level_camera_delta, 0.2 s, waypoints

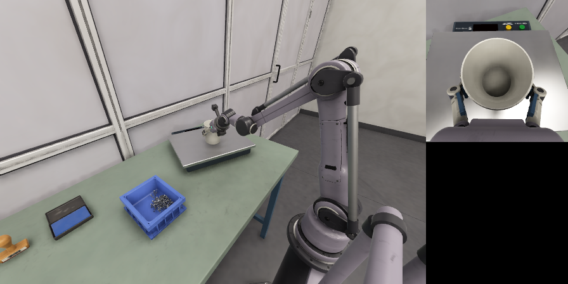R -3 429 780, -27 68 68, 93 -1 38, 80. Camera 548, 0 53 85, 100 0 0

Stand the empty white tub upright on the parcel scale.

R500510500499500500491
